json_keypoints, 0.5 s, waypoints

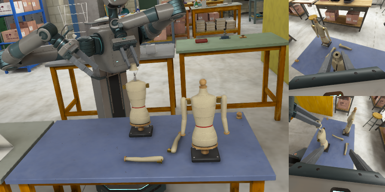R 453 -408 430, 43 51 -74, 77 -64 0, 108. L 462 -183 401, 70 -19 -69, -26 -97 0, 38. Base. Camera 1615 -989 759, -75 56 -36, 62 77 -10
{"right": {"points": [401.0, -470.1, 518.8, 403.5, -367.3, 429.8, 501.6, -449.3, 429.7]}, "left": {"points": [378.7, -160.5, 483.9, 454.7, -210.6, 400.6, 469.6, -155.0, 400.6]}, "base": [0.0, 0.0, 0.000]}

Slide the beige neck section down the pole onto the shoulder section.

{"right": {"points": [401.1, -470.1, 518.6, 403.5, -367.3, 429.7, 501.8, -449.1, 429.7]}, "left": {"points": [378.7, -160.4, 468.4, 455.8, -206.5, 385.1, 468.5, -159.1, 385.1]}, "base": [0.2, 0.2, 0.000]}
